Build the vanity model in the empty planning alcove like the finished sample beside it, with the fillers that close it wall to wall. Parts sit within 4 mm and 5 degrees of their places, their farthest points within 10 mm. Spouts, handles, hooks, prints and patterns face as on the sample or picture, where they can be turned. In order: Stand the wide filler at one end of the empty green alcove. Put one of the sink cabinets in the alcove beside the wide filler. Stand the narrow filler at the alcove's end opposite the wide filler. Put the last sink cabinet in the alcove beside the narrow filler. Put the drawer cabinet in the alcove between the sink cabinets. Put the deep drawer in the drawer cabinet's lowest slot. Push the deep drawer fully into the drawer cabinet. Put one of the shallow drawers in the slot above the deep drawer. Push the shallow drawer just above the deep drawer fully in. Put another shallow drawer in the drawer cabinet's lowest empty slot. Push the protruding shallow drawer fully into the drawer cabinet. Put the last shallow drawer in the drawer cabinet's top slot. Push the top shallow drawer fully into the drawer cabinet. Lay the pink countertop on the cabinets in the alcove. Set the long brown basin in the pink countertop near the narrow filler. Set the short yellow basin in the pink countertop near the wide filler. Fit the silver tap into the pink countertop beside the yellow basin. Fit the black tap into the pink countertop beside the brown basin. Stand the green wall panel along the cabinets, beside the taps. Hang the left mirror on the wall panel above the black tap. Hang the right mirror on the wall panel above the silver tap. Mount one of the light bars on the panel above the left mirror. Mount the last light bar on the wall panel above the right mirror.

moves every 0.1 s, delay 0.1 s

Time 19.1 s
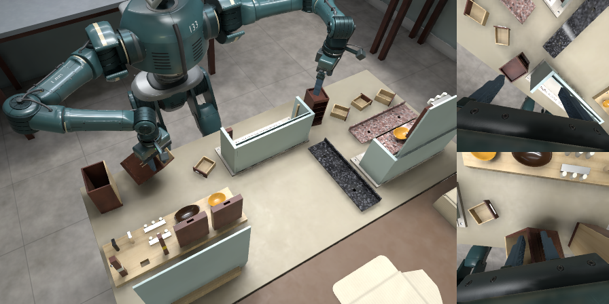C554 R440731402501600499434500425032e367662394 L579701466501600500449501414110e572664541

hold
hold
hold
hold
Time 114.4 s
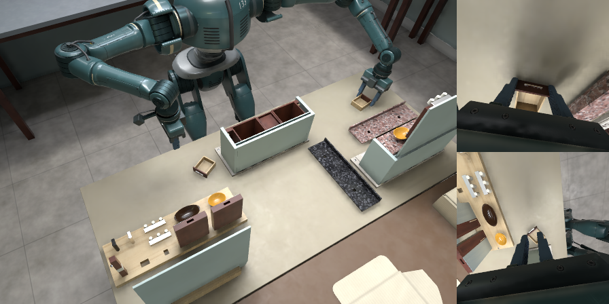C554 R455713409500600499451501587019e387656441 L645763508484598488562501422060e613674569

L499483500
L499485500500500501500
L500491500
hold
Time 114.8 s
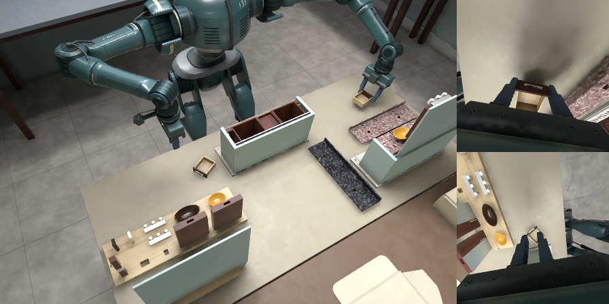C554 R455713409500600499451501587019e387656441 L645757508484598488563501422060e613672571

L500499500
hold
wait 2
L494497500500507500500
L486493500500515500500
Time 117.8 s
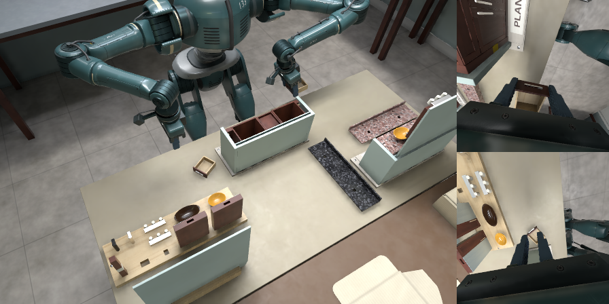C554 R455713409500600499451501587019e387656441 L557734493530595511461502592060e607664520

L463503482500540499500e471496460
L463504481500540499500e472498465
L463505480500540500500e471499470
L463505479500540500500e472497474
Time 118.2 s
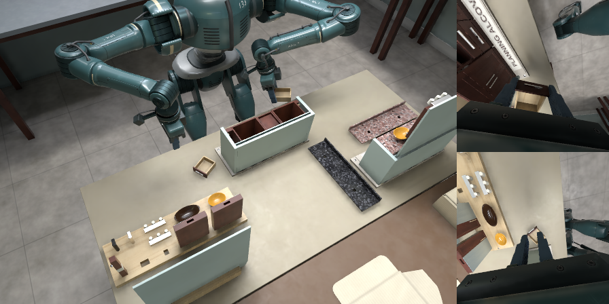C554 R455713409500600499451501587019e387656441 L540736486532594491521502598060e595663503

L463505479499540499500
L464506479499539499500
L470507479499534499500
L479508479497526498500
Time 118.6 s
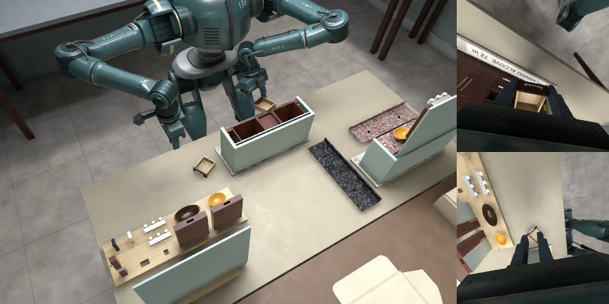C554 R455713409500600499451501587019e387656441 L523738477523594474573501569060e583662492

L492510481496515498500
L502510484496506498500
L504506491497502499500
L502502497
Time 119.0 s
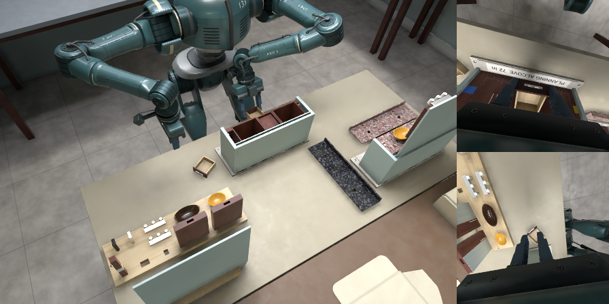C554 R455713409500600499451501587019e387656441 L519742468518591464588501548060e579663489

hold
L500500500
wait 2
L500500499500499500500
L501500497
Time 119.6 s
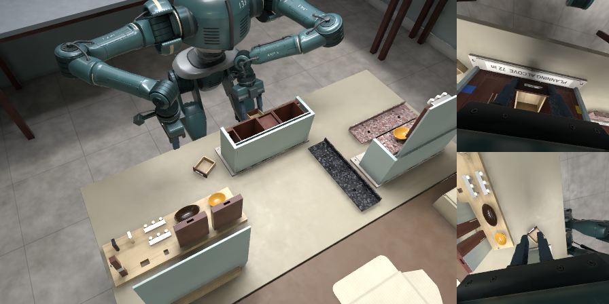C554 R455713409500600499451501587019e387656441 L519743468519591463588501547060e579663490

L502500496500499499500
L503500495
L502501496500500500500
L502502497501500501500
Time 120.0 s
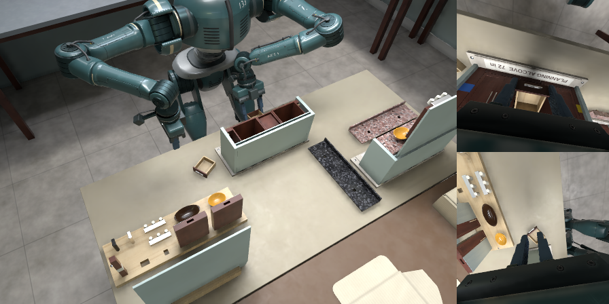C554 R455713409500600499451501587019e387656441 L520743466520591463587501548060e579663489

L501502498502500502500
L501499499504500503500
L501498499506500503500
L501497499507500504500
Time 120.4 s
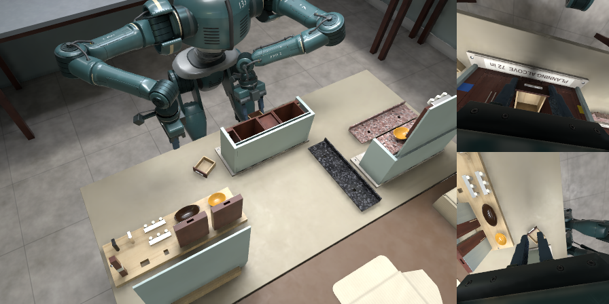C554 R455713409500600499451501587019e387656441 L520743465517593467588501548060e581663491

L500497499507500504500
L500496500507500504500
L500496499506500503500
L501496498504500502500
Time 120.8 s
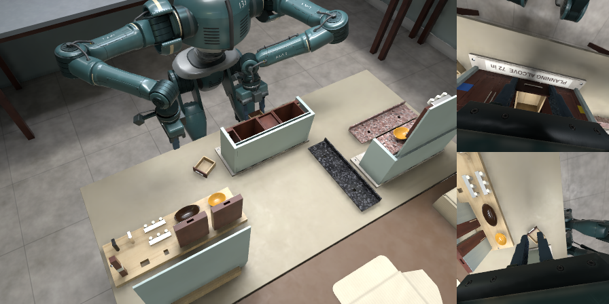C554 R455713409500600499451501587019e387656441 L521741465512597477587501549060e584662493

L501497498502500502500
L502498497501500501500
L502499497
hold
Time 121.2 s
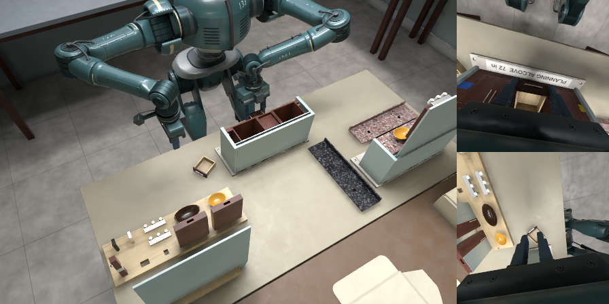C554 R455713409500600499451501587019e387656441 L521740464510598481588501548060e586662494

hold
hold
L504499492
L508499485
L510499482
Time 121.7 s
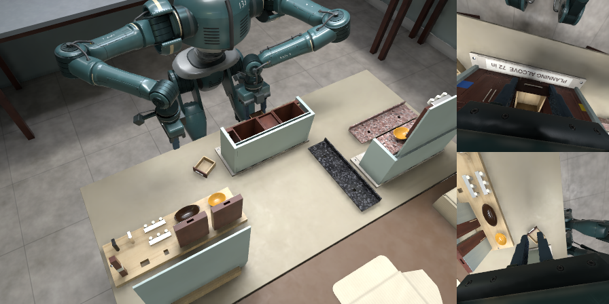C554 R455713409500600499451501587019e387656441 L522740463510598481588501548060e586662494

L509499483
L505498489
L502499496499500500511
hold
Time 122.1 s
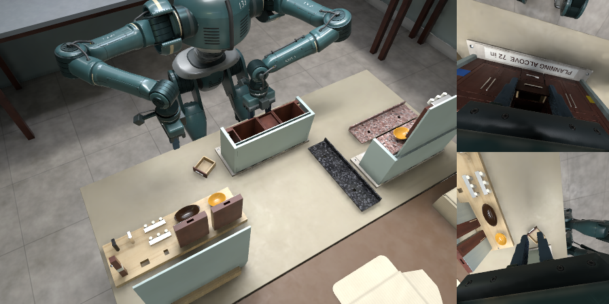C554 R455713409500600499451501587019e387656441 L526740456510598481587500548060e587662495

hold
hold
hold
hold
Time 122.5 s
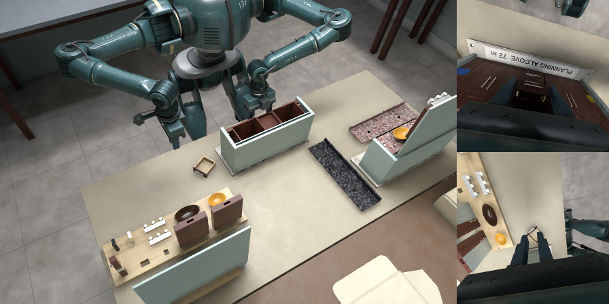C554 R455713409500600499451501587019e387656441 L526740456510598480587501548070e587662495

L499500502
L496500507e496496498
L494499513
L497499514501500500500
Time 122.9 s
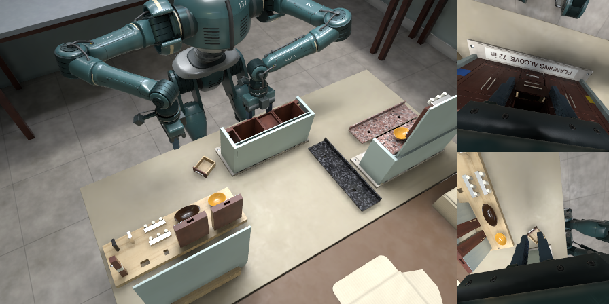C554 R455713409500600499451501587019e387656441 L525740457510597480587501549071e587661495

L502500510501499500500
L507500504500498500500
L509500499500497500500
L509500493
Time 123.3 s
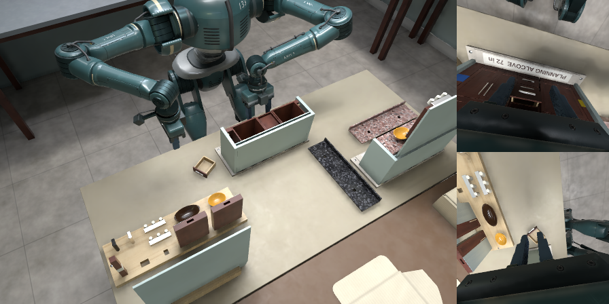C554 R455713409500600499451501587019e387656441 L525740461511598481587501550071e588660496

L508500489
L506500490
L503500494
L501500497
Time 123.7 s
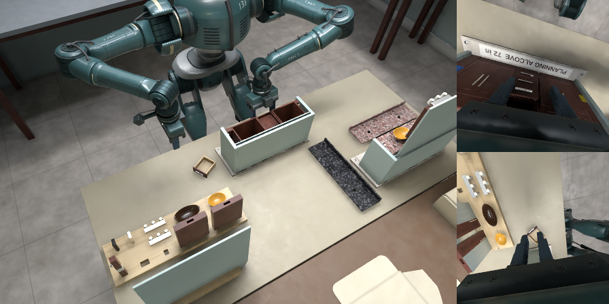C554 R455713409500600499451501587019e387656441 L529740458511598481586500551071e589661497

hold
hold
R504508500501497499500 L498496505
R508517501502493498540 L496491514
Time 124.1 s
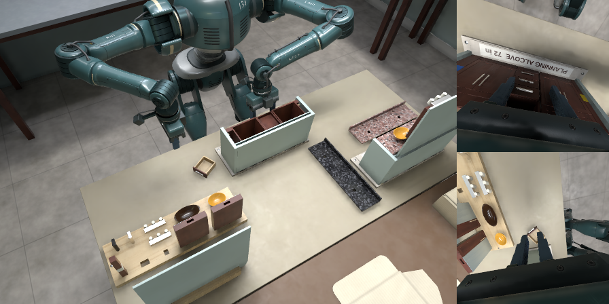C554 R455713409501600499451501587019e387656441 L529740458511598481586500551071e589661497

R513529502503489497540 L502485524501500501500
R517537503504485495540 L513481530502500502500
R521544503505482494540 L528479531504500502500
R522546503506481494540e519507485 L539478528505500502500
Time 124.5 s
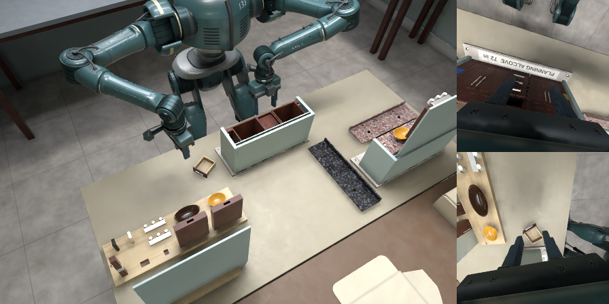C554 R462727410506600505435500576043e390659438 L532733468509598483586501551071e594657503

R520545503505482494532 L545478522505500503500
R518540503504484495500 L548478516505500503500e528493556
R514530502504488496500 L550479509506500503500e521494552
R509518501502493497500 L551480503506500503500e514498544
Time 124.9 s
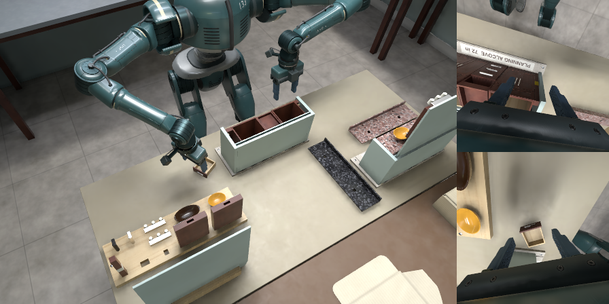C554 R470745411510598515418500557079e399663431 L552723477505599490586500551071e607653525

R504509500501497498500 L549481499505500502500e509499535
R501503500 L545483497504500502500
L534488497503500501500
L523492497502500501500
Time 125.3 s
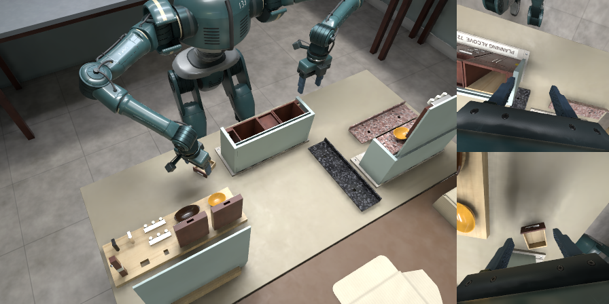C554 R472749411512598517415501553080e402665429 L573715477502600498586500552071e612653542

L511496498
hold
L500500500
hold
R500501500
R501508501500499500500
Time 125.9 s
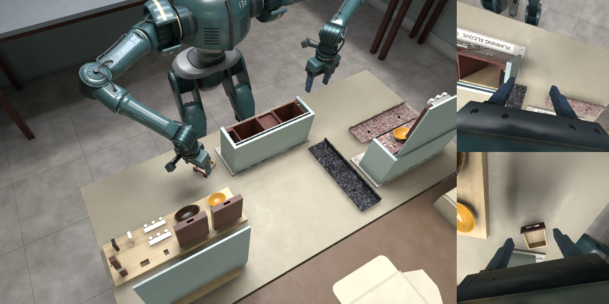C554 R472749411512598517416501553080e402665429 L577714476501600499586499552071e612653544

R501515502
R501519503
R501521502
R501520502
